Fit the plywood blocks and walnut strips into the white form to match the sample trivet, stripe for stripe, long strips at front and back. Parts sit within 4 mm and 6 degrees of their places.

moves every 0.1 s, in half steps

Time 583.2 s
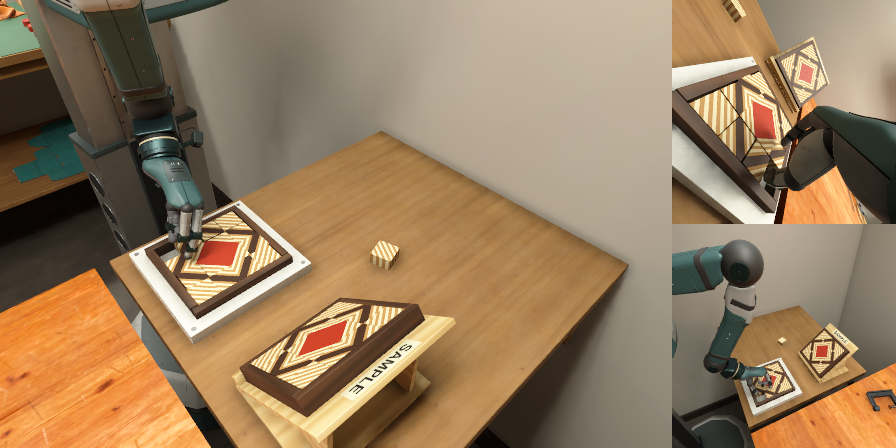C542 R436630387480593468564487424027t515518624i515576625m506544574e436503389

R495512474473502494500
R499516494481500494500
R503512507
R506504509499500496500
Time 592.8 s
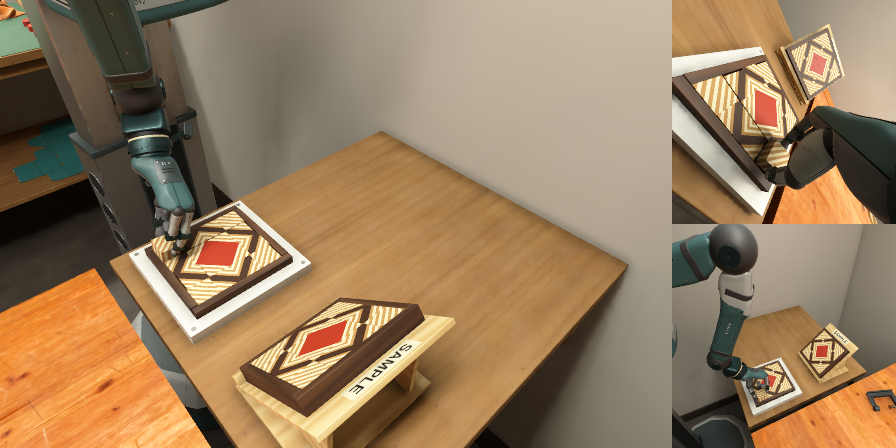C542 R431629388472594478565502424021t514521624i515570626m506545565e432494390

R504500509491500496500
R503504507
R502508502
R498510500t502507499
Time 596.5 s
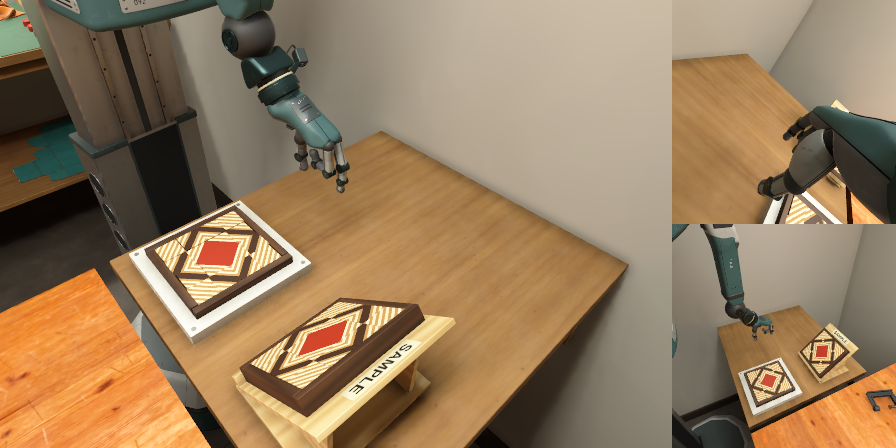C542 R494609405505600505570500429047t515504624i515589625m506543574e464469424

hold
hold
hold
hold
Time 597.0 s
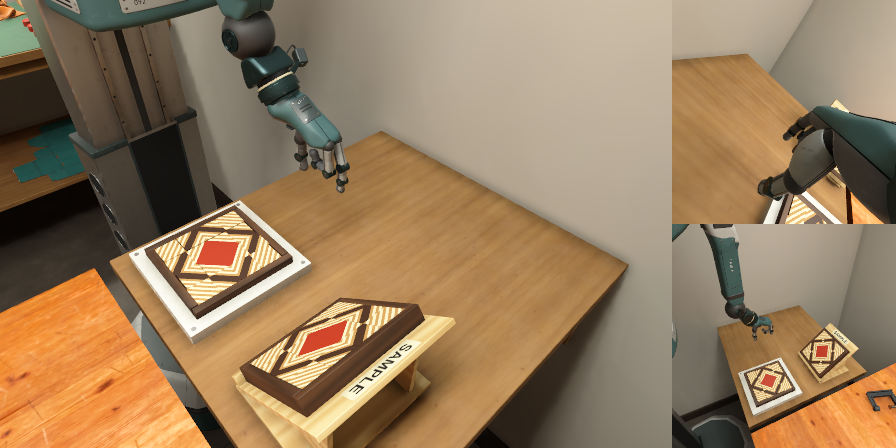C542 R494609405505600505570500429047t515504624i515589625m506543574e464469424

done
